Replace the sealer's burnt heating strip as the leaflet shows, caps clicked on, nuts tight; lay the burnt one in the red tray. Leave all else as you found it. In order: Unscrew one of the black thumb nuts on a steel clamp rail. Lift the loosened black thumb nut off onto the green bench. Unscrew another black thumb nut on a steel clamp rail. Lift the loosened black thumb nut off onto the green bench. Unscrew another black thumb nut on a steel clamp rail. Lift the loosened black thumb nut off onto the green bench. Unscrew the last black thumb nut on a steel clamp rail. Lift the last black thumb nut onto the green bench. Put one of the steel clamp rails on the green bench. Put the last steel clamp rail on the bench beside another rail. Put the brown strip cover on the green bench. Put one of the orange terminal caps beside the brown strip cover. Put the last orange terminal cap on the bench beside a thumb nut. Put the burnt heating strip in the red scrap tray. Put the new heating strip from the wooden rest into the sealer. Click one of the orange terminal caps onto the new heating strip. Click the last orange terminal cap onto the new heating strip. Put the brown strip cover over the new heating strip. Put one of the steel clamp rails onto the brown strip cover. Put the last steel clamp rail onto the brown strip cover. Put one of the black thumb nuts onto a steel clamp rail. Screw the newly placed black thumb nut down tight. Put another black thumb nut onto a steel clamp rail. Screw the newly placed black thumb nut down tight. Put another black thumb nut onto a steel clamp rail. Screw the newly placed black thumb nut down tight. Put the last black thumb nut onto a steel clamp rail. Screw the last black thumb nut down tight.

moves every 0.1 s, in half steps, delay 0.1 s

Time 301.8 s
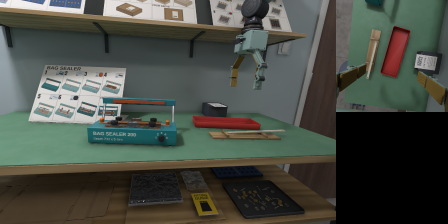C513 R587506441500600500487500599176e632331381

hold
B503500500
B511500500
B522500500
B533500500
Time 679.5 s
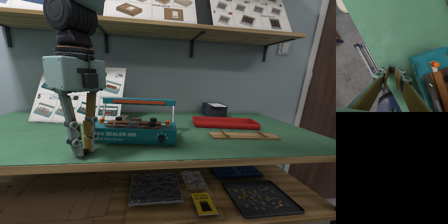C513 R436547357500600500547500588022e511375330

R500472500500496500500
R504464501500468500500
R508464502501438498500
R511464505501424498500
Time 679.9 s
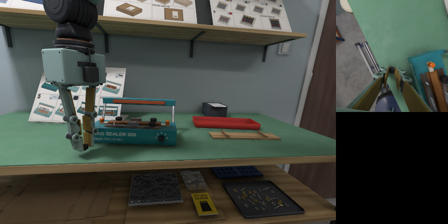C513 R436542357499600500538500592022e514372329

R512468508500424500500
R515470511498424499500
R517470512499424498500
R518472516501424498500
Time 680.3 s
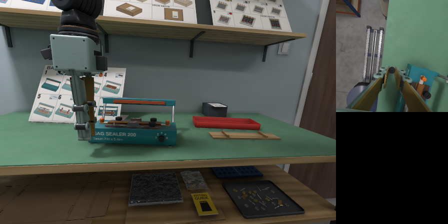C513 R439535358499600500482500598022e519368329

R517474520501424498500
R516474524500422500500
R516476524500422500500
R515480526501424498500
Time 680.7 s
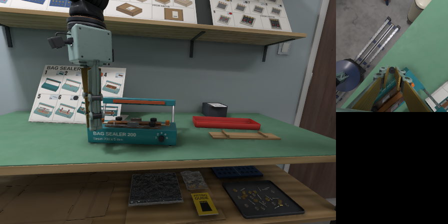C513 R443529362499600500430500572022e524364330

R515480527501424498500
R514482529501424498500
R516484530500424500500
R513488531502424501500
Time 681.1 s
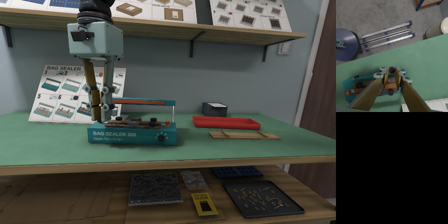C513 R446525368500600499402500522022e527362333

R515490532502424501500
R513494531502424499500
R513498533501424498500
R510508530501424498500
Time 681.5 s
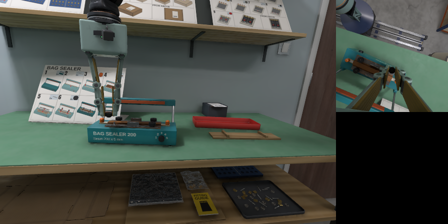C513 R449522375500600500407500464022e530361335

R509516526500430500500
R504520514502456501500
R503518505502482501500
R500510500
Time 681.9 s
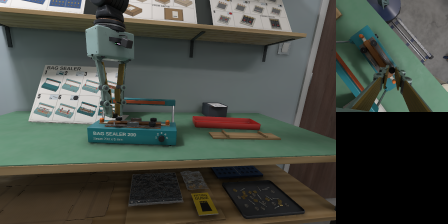C513 R451525380500600500433500425022e530363339

R500504500
hold
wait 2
R500502500
R500504500
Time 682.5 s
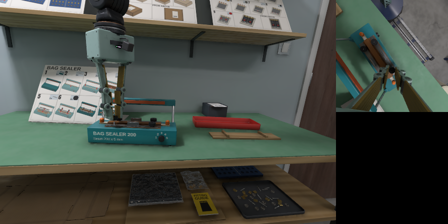C513 R451527380500600500435500424022e529363339

R500506500
R500508500500498500500
R500508500
R500510500
